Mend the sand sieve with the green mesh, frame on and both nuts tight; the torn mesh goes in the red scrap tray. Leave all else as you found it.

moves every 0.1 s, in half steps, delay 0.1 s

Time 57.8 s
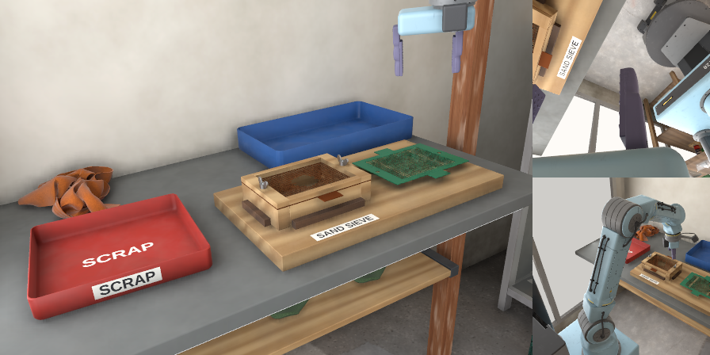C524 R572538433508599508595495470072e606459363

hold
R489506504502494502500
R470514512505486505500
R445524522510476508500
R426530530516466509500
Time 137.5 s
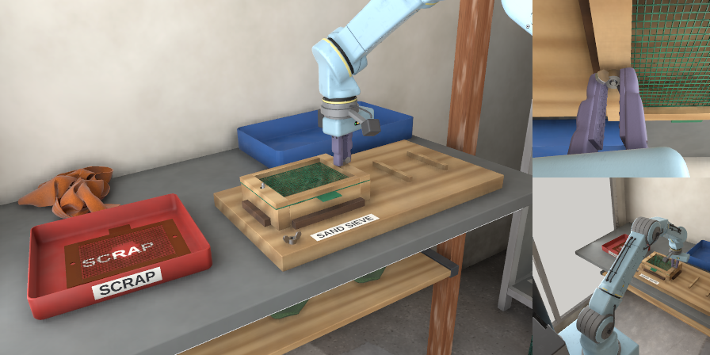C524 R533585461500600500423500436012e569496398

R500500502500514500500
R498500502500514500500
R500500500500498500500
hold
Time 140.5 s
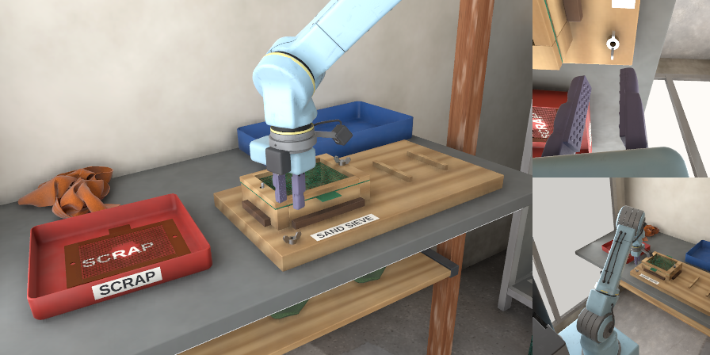C524 R508583413500600500570500429028e567483383

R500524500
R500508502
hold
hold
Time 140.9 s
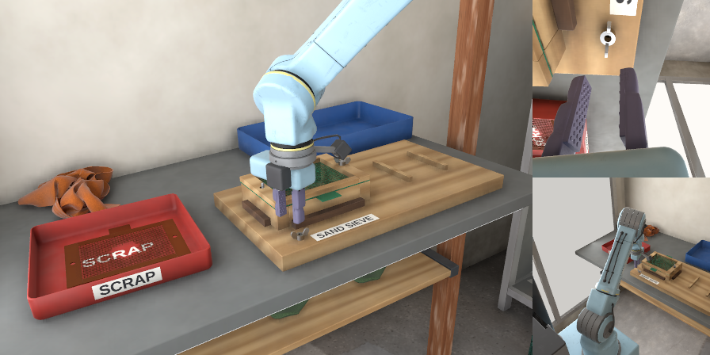C524 R508588412500600500570500429028e565486385

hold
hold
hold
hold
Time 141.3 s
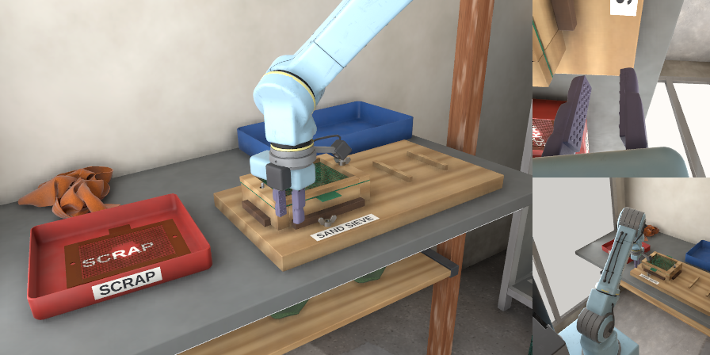C524 R508588412500600500570500429028e565486385

R513500506507478503500
R529500513513456504500
R540498517519440503500
R544500518523430502514
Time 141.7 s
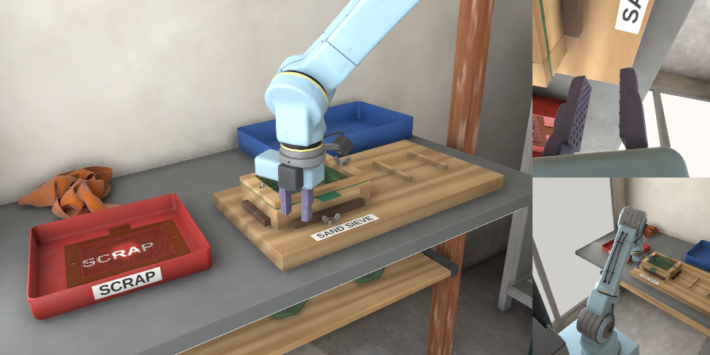C524 R512588414498600506584505446028e568484385

R548500520527426501500
R549500522528424497500
R546500520529426493500
R546500520529430491500
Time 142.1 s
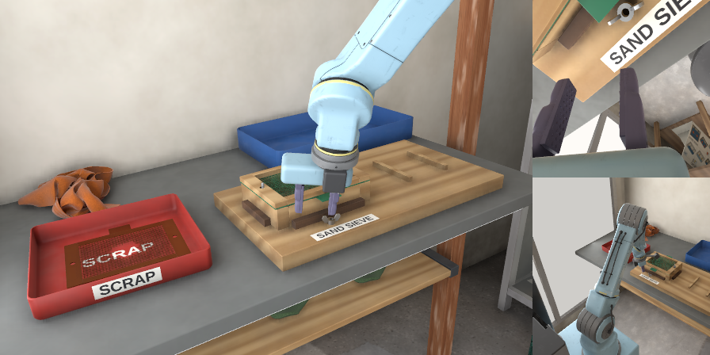C524 R522588418490597523600510501042e575478382

R537498516523444492500
R525498512517462493500
R513500506509480496500
R504500501504494497500
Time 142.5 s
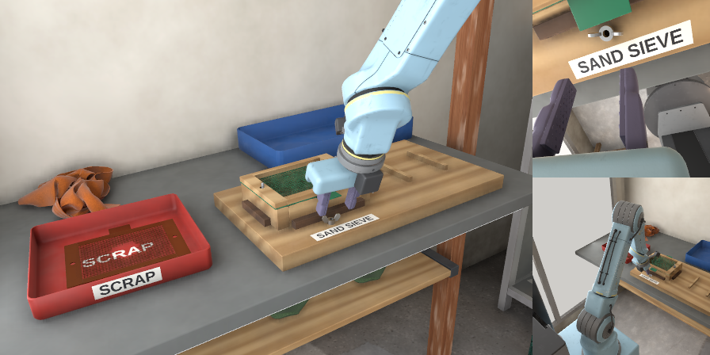C524 R529588421486593533593502536042e576474377

hold
hold
R498512513500506500500
R496526525500514502500
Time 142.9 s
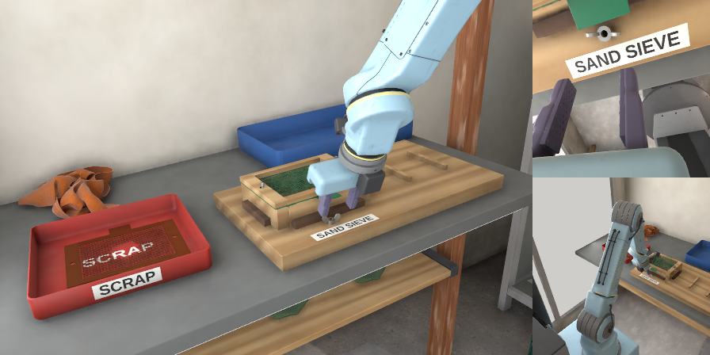C524 R529588421486593534592500539042e576474377

R494534532500516500500
R494532525500512500500
R496528521500508500500
R496524513500504500496
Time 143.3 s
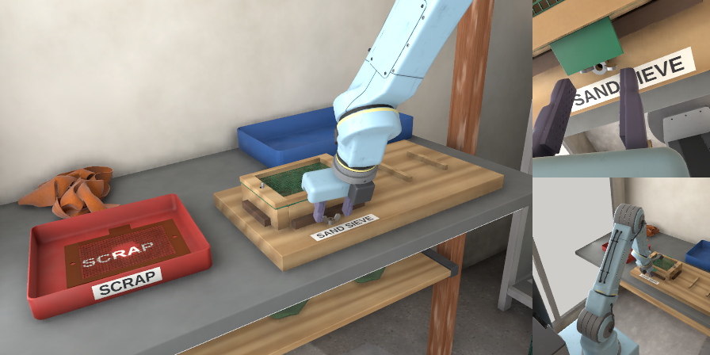C524 R529595427489593535596500529042e571479381

R495514505
R494504499
hold
hold
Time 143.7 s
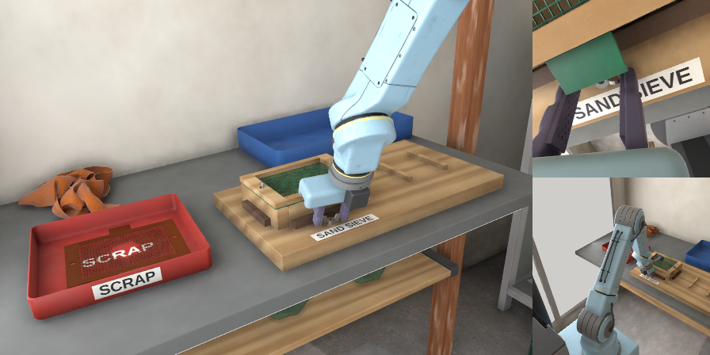C524 R527597428489593535596500528038e568482382

R500500500500500500491
hold
R498500500
hold
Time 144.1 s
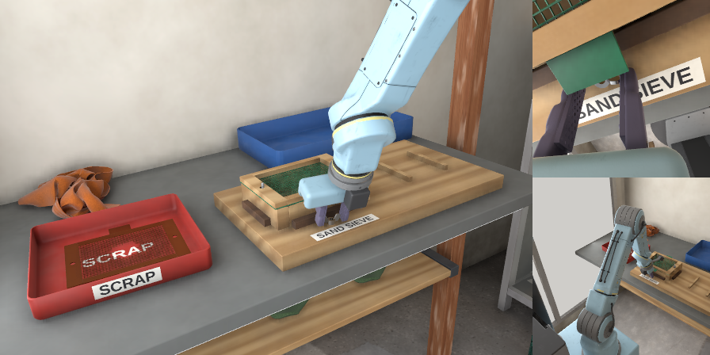C524 R527597428489593535596500528033e568482382

R500500500500500500495
hold
hold
R503482491
R505460485
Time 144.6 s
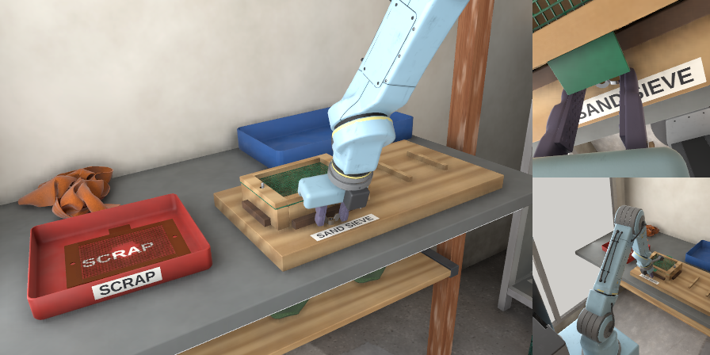C524 R527597428489593535596500528032e568482382

R508440476
R508432474
R500436480
R486450492
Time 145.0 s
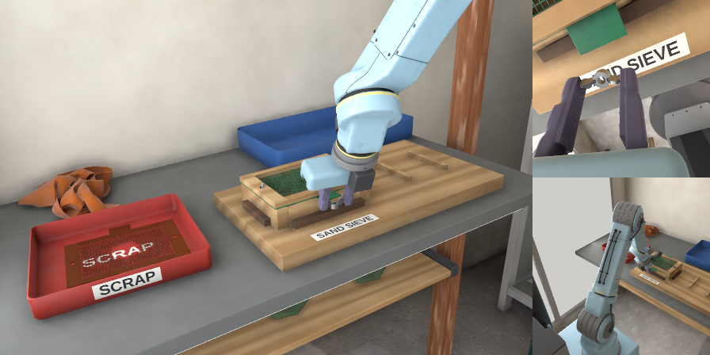C524 R528588425489593536596500528032e576474377

R461470511
R440486529
R424496542
R419502547
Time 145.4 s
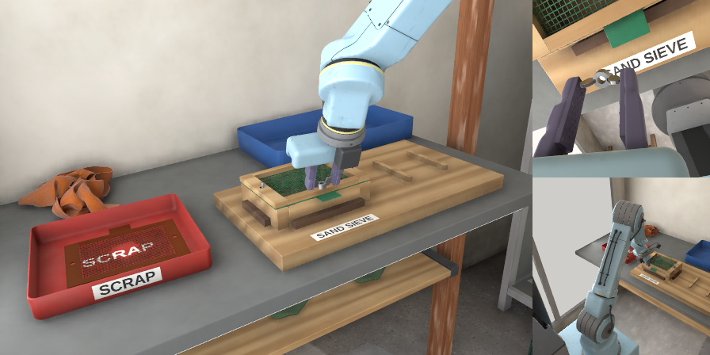C524 R523578425490593536596500528032e577474378

R419502547
R425502544
R445500532
R463500521
